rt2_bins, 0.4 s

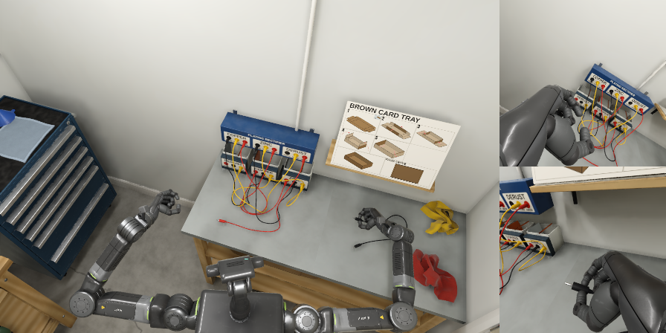R 498 -477 162, 12 67 -74, 98 -18 0, 2, tips 18 34 106, 18 57 108, 6 45 63, -10 42 56, -22 41 51. L 426 258 372, 30 -85 -42, -94 -34 0, 10, tips 17 -29 106, 18 -65 108, 6 -43 74, -10 -40 66, -21 -39 60. Base. Camera -288 -63 1602, 59 4 -81, 6 -100 -1

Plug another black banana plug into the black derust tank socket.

0 127 128 146 135 127 114 255 128 128 128 128 128 128 128 128 128 128 128 128 128 128 128 128 128 128 128 128 128 230 128 128 128 128 128 128 128 128 128 128 128 128 128 128 128 128 128 128
